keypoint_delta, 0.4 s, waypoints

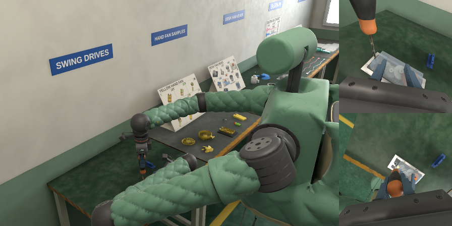R -131 836 1165, -1 100 0, -14 -1 99, 29. L -81 957 1216, -78 57 25, 31 0 95, 48. Base. Camera 1022, 0 45 90, 100 0 0

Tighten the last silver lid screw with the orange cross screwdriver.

R498500500514499536492499459 L499501500501501500501501500
